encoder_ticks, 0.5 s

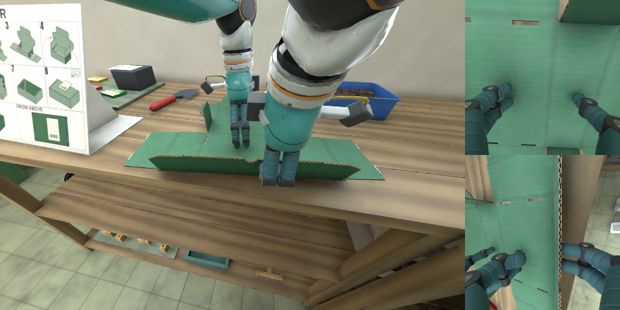R joints 90 39 -91 120 52 -80 -72, 411 -44 60, 42 0 -91, -91 0 -42, 41, tips 0 -29 130, 12 28 130, -12 28 131. L joints 87 21 -79 55 89 -74 -130, 549 7 20, -2 -9 -100, 100 -1 -2, 85, tips 0 52 146, 12 -51 147, -12 -50 147. Torso joints 477. Base. Head 4 40. Camera 191 6 240, 76 5 -65, 7 -100 0
3070,2495,1007,3418,2638,1138,1225,41,0,-29,130,12,28,130,-12,28,131,3034,2289,1148,2671,3059,1204,568,85,0,52,146,12,-51,147,-12,-50,147,477,0,0,2048,2095,2507

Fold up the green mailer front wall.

3064,2488,997,3319,2583,1193,1173,37,0,-30,129,12,25,129,-12,25,129,3024,2292,1141,2684,3045,1228,581,71,0,49,146,12,-43,149,-12,-50,146,476,0,0,2048,2094,2506
